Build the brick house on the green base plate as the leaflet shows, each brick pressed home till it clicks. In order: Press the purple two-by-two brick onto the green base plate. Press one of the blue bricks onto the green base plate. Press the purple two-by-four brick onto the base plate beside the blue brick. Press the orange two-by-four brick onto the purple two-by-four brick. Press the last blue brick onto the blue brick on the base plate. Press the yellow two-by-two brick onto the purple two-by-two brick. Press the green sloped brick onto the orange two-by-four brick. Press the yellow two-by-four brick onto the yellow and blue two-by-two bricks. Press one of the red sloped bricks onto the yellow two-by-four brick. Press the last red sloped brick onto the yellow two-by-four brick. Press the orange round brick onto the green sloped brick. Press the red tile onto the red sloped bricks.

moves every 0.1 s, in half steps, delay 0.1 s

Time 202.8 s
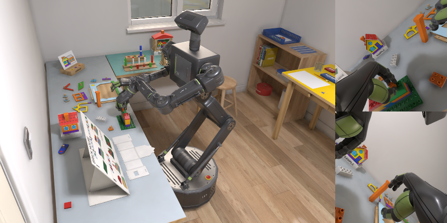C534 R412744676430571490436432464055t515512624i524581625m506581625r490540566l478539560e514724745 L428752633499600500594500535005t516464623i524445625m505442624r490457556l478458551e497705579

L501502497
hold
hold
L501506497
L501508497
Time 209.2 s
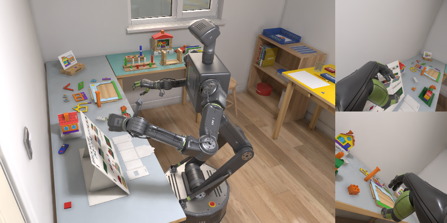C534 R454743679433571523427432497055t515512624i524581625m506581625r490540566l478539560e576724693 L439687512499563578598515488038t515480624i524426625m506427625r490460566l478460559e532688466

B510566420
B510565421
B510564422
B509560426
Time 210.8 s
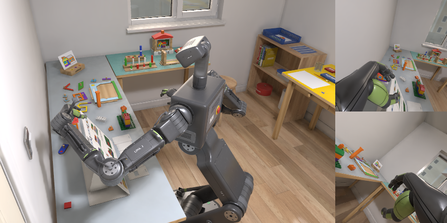C534 R498744657457571556437432538055t515512624i524581625m506581625r490540566l478539560e609724603 L395687525542563566576515437038t515480624i524426625m506427625r490460566l478460559e448688436

hold
hold
hold
hold
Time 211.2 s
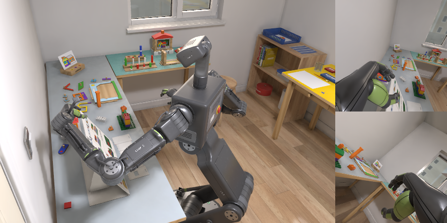C534 R499744657457571556437432537055t515512624i524581625m506581625r490540566l478539560e609724603 L395687525542563566576515437038t515480624i524426625m506427625r490460566l478460559e449688436

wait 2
Lt500503501i499495501m500504498
Lt500513502i497485502m499516488
Lt500524500i494475500m499528468
Lt500526498i493477498m500522459
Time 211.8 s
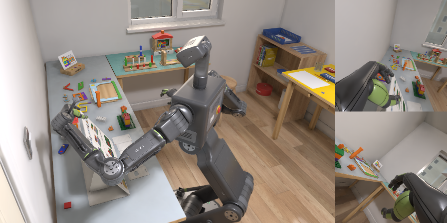C534 R499744657457571556437432537055t515512624i524581625m506581625r490540566l478539560e609724603 L395687525542563566576515437050t515493626i521410627m505447609r490460566l478460559e449688436

Lt500519497i495484497m501510467
Li497493498m501502486
Lm500501494
Lm500500497
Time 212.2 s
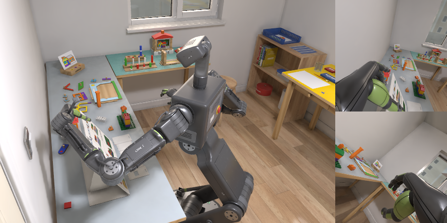C534 R499744657457571556437432537055t515512624i524581625m506581625r490540566l478539560e609724603 L395687525542563566576515437071t515512623i515395624m506457577r490460566l478460559e449688436

L499500498501500502500t500495501i500505501
L491510487506498508500t500489502i500511502
L482520474511498516500t500486501i500516498
L475530461516496523500t500488497i500513494
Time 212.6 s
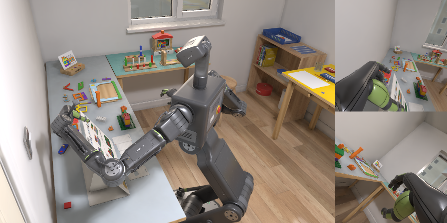C534 R499744657457571556437432538055t515512624i524581625m506581625r490540566l478539560e609724603 L394689524538563568576520438058t515504625i515404625m506457575r490460566l478460559e450689435

L474538452519496528500t500490492i500513484
L477542446517496532500t500489485i501511485
L481542440517496535500t500491485i500503492
L489544432512496535500t500496491i500503497
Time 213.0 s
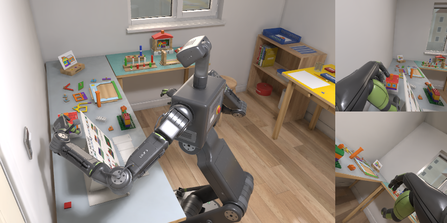C534 R499743657457571556437432537055t515512624i524581625m506581625r490540566l478539560e609724603 L387698511521560578569547445031t516486611i516422609m506457575r490460566l478460559e459697430

L499548425507496534500t500499498i500499500
L510550420498498536500t500496500i501504498m500500499r500500499l501500500
L519554416491498536500t500497499i500502500r499500500
L525556420484500530500t501494498i501505498m500500499r500500499e550512477
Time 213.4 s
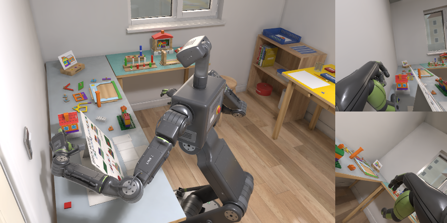C534 R499743657457571556437432537055t515512624i524581625m506581625r490540566l478539560e609724603 L387707496505562578558562447027t516483608i516424607m506457574r490460566l479460559e467703427

L528562425478500528500t501499499i500500501m500500501r500500501
L525566434473502524500i500499500m500500501
L521576439468504520500
L512580448467504516500
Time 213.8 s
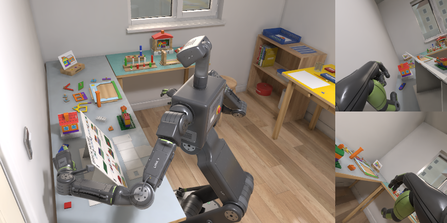C534 R499743657457571556437432537055t515512624i524581625m506581625r490540566l478539560e609724603 L393724478490576565544562435025t517481607i516425607m506457575r490460566l479460559e479706422

L504586453466504514500e507494493
L497584461464506511500
L492578467464506508500
L489572474465504505500
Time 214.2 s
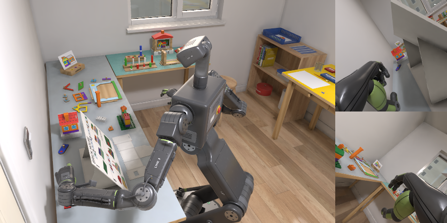C534 R499743657457571556437432537055t515512624i524581625m506581625r490540566l478539560e609724603 L393740468486587547537549421025t517481607i516425607m506457575r490460566l479460559e479705421

L487566475462504505500
L487558478462504502500
L486554480462504502500
L486552483462504502500
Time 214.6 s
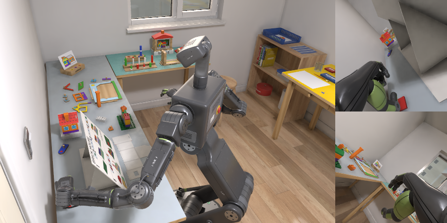C534 R499743657457571556437432537055t515512624i524581625m506581625r490540566l478539560e609724603 L390757461485597519533523408025t517481607i516425607m506457575r490460566l479460559e474703422

L484546484464504501500e475484505
L486536488470504499500
L490526490477504499500
L497514495487502499500
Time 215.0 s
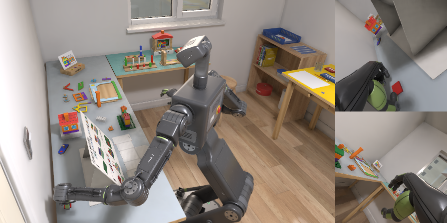C534 R499743657457571556437432537055t515512624i524581625m506581625r490540566l478539560e609724603 L387765457485599497530502405025t517481607i516425607m506457575r490460566l479460559e470701424

L500504500496500501500
hold
hold
L498500504
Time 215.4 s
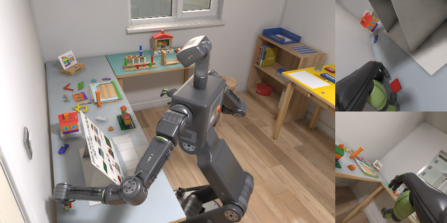C534 R499743657457571556437432537055t515512624i524581625m506581625r490540566l478539560e609724603 L387766456485599495530500405025t517481607i516425607m506457575r490460566l479460559e469701424

L496504505
L496508505499500503500
L497512502
L498518501
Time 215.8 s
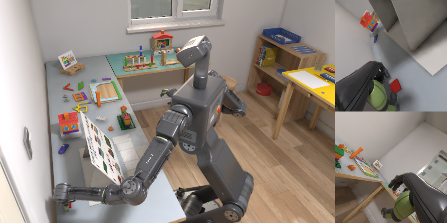C534 R499743657457571556437432537055t515512624i524581625m506581625r490540566l478539560e609724603 L386768457484599495530500405025t517481607i516425607m506457575r490460566l479460559e469703425

L501520502
L501516502
L499510503
L499506503
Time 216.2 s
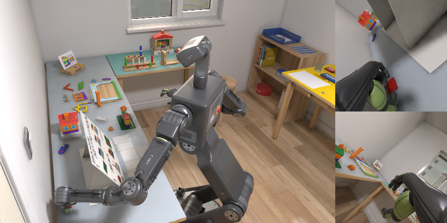C534 R499743657457571556437432537055t515512624i524581625m506581625r490540566l478539560e609724603 L386772457484599495530500405025t517481607i516425607m506457575r490460566l479460559e469705427

L501504502
hold
Li500500501
Lt499500500
hold
Lt500495500i500504501
hold
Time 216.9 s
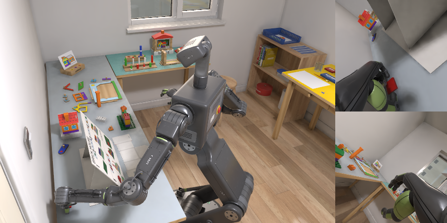C534 R499743657457571556437432537055t515512624i524581625m506581625r490540566l478539560e609724603 L386772457483599496530501405024t516480606i516426607m506457575r490460566l479460559e469705427

L500504500i501505501
Li501505500
Li501505500
Lt501498500i500505500
